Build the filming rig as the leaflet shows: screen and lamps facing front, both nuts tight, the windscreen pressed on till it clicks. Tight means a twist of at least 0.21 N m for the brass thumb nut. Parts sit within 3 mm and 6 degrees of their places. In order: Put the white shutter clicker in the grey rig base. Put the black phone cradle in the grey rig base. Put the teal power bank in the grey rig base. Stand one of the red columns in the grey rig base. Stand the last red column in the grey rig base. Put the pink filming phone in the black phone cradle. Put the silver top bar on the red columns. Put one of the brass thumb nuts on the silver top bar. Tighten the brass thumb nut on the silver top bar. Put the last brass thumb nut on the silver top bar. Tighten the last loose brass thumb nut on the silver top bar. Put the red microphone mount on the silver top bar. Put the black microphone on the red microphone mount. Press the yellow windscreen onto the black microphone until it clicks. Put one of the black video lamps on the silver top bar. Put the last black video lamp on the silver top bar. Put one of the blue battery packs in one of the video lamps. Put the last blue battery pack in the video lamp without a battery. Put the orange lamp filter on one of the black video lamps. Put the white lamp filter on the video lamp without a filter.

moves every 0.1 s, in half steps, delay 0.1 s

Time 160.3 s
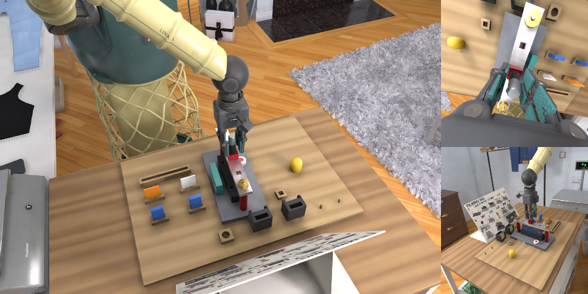C547 R501677419501600501403501474030e409542424

R500496500
R500480500
R501456501
R505428503
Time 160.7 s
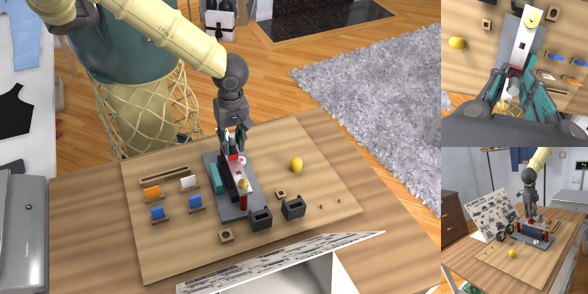C547 R502673419501600501403501474030e407539425

R512414505501502501524e471472515
R532430509e498486513
R556466515500500500500e533500513
R582512520e572520511
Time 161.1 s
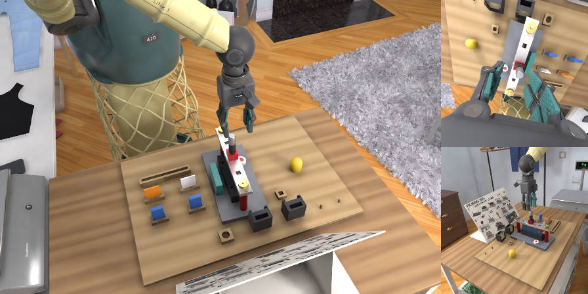C547 R506659421501600502403501475054e404536428

R595546525e596538508
R594570524e604552506
R588580521e602558506
R582588520499500499500e597564507
